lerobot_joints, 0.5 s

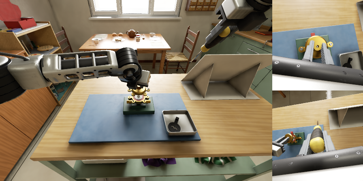R joints 113 65 -79 108 -94 91 41, 481 -302 372, 58 1 -82, 2 -100 0, 29. L joints 89 13 -91 92 -121 69 60, 528 -61 164, 52 -24 -82, -42 -91 0, 20. Torso joints 453. Base. Head -6 40. Camera 125 -8 476, 76 -8 -65, -10 -100 0
{"right_j1.pos": 113.1, "right_j2.pos": 65.2, "right_j3.pos": -78.9, "right_j4.pos": 108.1, "right_j5.pos": -94.2, "right_j6.pos": 91.2, "right_j7.pos": 41.2, "right_grip.pos": 26, "left_j1.pos": 89.3, "left_j2.pos": 12.6, "left_j3.pos": -91.4, "left_j4.pos": 91.7, "left_j5.pos": -120.9, "left_j6.pos": 69.2, "left_j7.pos": 60.3, "left_grip.pos": 18, "t1.pos": 453.4, "forward.pos": 0.0, "left.pos": 0.0, "turn_left.pos": 0.0, "pan.pos": -5.7, "tilt.pos": 40.3}

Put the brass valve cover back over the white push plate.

{"right_j1.pos": 113.1, "right_j2.pos": 65.2, "right_j3.pos": -78.8, "right_j4.pos": 108.2, "right_j5.pos": -94.3, "right_j6.pos": 91.1, "right_j7.pos": 41.2, "right_grip.pos": 17, "left_j1.pos": 87.0, "left_j2.pos": 13.0, "left_j3.pos": -92.6, "left_j4.pos": 91.9, "left_j5.pos": -123.2, "left_j6.pos": 67.2, "left_j7.pos": 60.9, "left_grip.pos": 0, "t1.pos": 453.5, "forward.pos": 0.0, "left.pos": 0.0, "turn_left.pos": 0.0, "pan.pos": -5.8, "tilt.pos": 40.3}
